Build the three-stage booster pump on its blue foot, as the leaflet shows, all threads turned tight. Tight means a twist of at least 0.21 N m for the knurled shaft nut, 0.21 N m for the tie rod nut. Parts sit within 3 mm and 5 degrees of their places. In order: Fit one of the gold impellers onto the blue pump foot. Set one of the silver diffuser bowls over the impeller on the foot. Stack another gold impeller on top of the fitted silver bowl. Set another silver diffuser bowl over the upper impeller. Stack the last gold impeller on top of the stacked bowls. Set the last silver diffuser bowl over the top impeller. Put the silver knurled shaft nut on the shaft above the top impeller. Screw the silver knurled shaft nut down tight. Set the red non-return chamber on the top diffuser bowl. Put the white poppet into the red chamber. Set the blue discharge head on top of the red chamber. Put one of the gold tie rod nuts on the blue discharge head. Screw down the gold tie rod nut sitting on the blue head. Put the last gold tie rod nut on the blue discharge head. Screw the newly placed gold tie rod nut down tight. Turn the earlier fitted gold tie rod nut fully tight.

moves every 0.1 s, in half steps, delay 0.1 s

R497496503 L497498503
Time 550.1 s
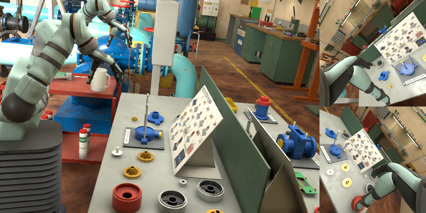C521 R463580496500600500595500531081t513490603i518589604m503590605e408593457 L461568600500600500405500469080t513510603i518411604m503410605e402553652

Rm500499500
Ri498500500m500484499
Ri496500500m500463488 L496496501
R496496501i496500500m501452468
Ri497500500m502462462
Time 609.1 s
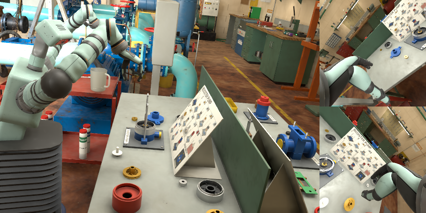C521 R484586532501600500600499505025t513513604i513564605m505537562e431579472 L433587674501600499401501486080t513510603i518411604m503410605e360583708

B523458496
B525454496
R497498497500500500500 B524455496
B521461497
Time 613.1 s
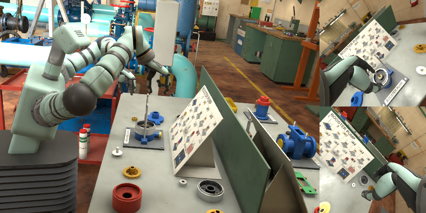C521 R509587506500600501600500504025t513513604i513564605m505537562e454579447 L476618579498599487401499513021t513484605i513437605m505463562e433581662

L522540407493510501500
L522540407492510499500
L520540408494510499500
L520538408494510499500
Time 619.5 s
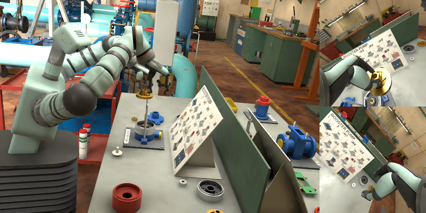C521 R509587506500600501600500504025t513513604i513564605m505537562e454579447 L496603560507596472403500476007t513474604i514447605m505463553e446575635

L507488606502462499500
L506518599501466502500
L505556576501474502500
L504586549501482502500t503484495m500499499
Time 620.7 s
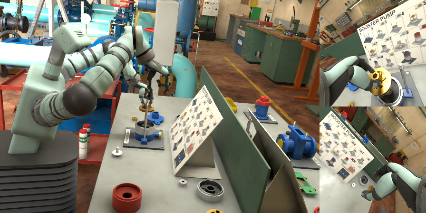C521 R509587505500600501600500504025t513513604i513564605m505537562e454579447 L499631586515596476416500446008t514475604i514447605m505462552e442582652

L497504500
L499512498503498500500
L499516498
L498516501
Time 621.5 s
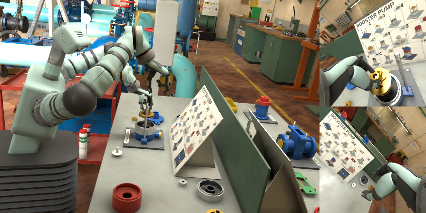C521 R509587506500600501600500504025t513513604i513564605m505537562e454579447 L499639586515596478416500446008t514475604i514447605m505462552e444585651

L497544503e514540504
L496538501e513538503
L496524501e507522502
L496512501e504512499
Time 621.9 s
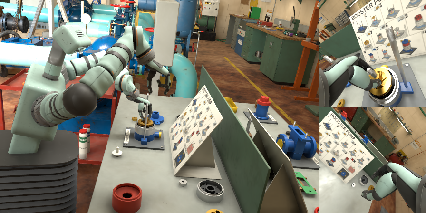C521 R509587506500600501600500504025t513513604i513564605m505537562e454579447 L499649586515596478416500446008t514475604i514447605m505462552e447592651

Le503508500
L498498501
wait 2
Lt502488496i501512496
Lt500496499i500504499
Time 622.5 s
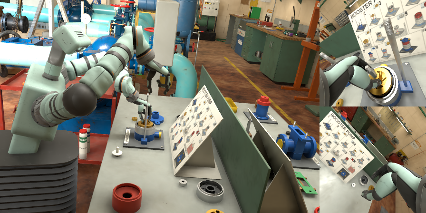C521 R509587505500600501600500504025t513513604i513564605m505537562e454579447 L499650586515596478416501446008t514475604i514447605m505462552e447594651

Lt500501500i500499500
Lt500501500
Lt500502500i501498500
Lt500502500i500498500
Lt500505500i500495500m500500502
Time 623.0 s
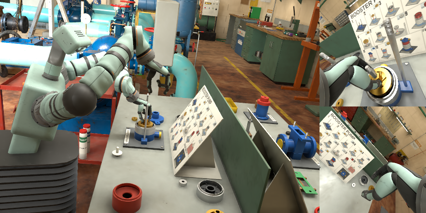C521 R509587506500600501600500504025t513513604i513564605m505537562e454579447 L499650586515596478416501446011t514477604i514444605m505462552e447594651

Lm500501505
Lt499504500i499497500m500500506
Lm500500505
Lm500500505
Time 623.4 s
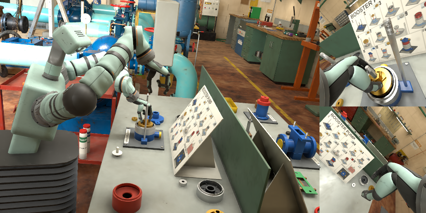C521 R509587505500600501600500504025t513513604i513564605m505537562e454579447 L499650586515596478416501446017t514481604i514440605m505463556e447594651

Lm500501503
Lm500501503
hold
hold
L496474501t500505500i500494500m500500501
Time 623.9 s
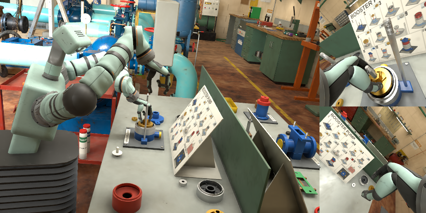C521 R509587505500600501600500504025t513513604i513564605m505537562e454579447 L499650586515596478416501446018t513482604i513440605m505464561e447594651

L496448501t500506500i500493500
L498426501
L498408501
L499398506
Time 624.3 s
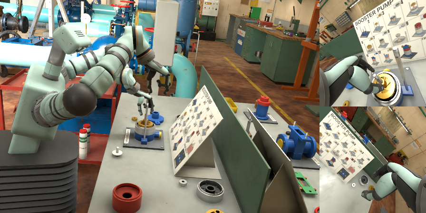C521 R509587506500600501600500504025t513513604i513564605m505537562e454579447 L499638586515596478416501446026t513487604i513433605m505464562e445588651

L507400512500498500500
L524414532499496498500
L539436551499494498500
L552474563500492500500
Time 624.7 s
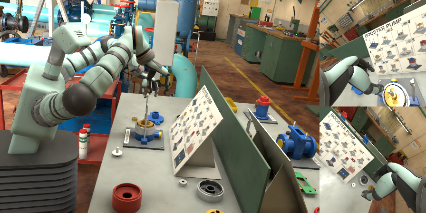C521 R509587505500600501600500504025t513513604i513564605m505537562e454579447 L503618590516596478417501444027t513488604i513433605m505464562e440579652

L560510573500492500500
L560532573499492498500
L557542570499490498500
L557546570502490499500
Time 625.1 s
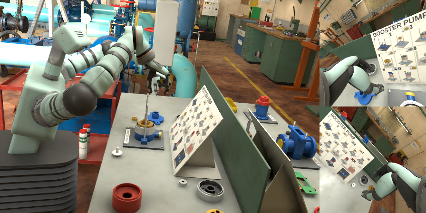C521 R509587506500600501600500504025t513513604i513564605m505537562e454579447 L517622606516596478421499439027t513488604i513433605m505464562e440584656

L557546570502492499500
L556546568500492497500
L556546568500492497500
L556546568500492497500
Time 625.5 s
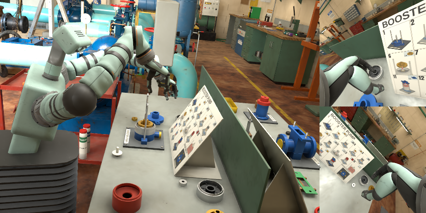C521 R509587506500600501600500504025t513513604i513564605m505537562e454579447 L530632621518596479425500434027t513488604i513433605m505464562e443594658

L557546570500492497500
L557546567500492497500
L556546565500492497500
L550552558500492500500
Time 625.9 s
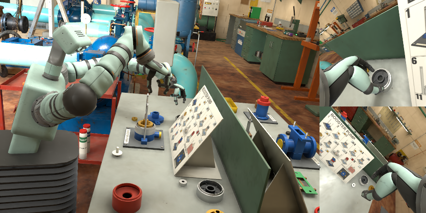C521 R509587506500600501600500504025t513513604i513564605m505537562e454579447 L544643636519596480429499430027t513488604i513433605m505464562e447603656

L538558546502494499500
L522552526500496497500
L506540511
L498520501
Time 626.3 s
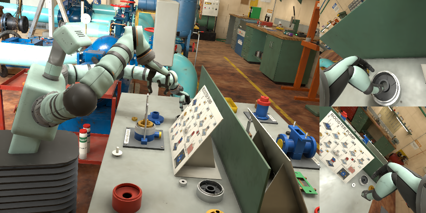C521 R509587506500600501600500504025t513513604i513564605m505537562e454579447 L551655645519596480432499427027t513488604i513433605m505464562e452611650

hold
hold
hold
L497502500502506499500
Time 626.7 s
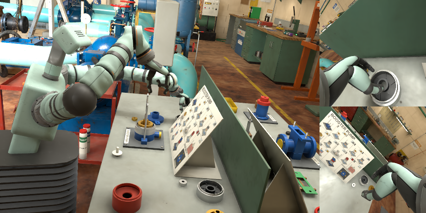C521 R509587505500600501600500504025t513513604i513564605m505537562e454579447 L551656645520596481432500427027t513488604i513433605m505464562e452613650

L496508501502516499500
L496514501500522500500
L494518499500526500500
L494520499500528500500
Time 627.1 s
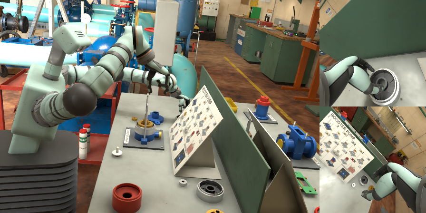C521 R509587506500600501600500504025t513513604i513564605m505537562e454579447 L551659645518596479424500434027t513488604i513433605m505464562e451615651

L496522498500524500500
L497524500499514498500
L496526501499506498500
L496522501
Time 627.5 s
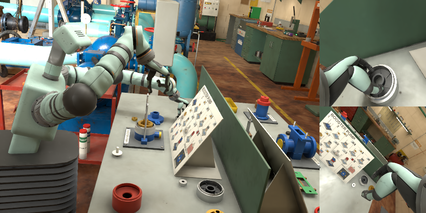C521 R509587506500600501600500504025t513513604i513564605m505537562e454579447 L551665644514596476414500449027t513488604i513433605m505464562e450619653

L494516499
L496508498
hold
hold
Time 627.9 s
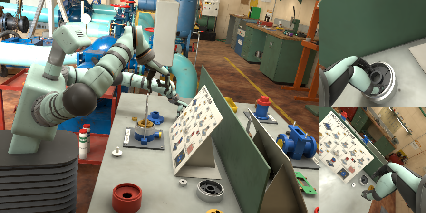C521 R509587506500600501600500504025t513513604i513564605m505537562e454579447 L551668644514596476414500449027t513488604i513433605m505464562e450621652

L497498500
Lt500497500i500503500
Lt500494500i500505500
Li500505500
Li500505500
